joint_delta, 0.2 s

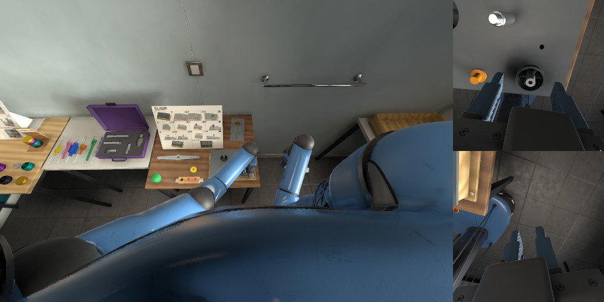R joints 35 -5 112 0 -107 -52, 341 -401 177, 0 0 -100, 28 -96 0, 22. L joints -53 28 55 0 -83 36, 392 -192 108, 0 0 -100, -29 -96 0, 71. Torso joints 845. Base. Camera 93 -15 952, 45 -10 -89, -22 -98 0

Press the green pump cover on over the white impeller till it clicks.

R499499501500500501500 L527451609500439473500 B500500500
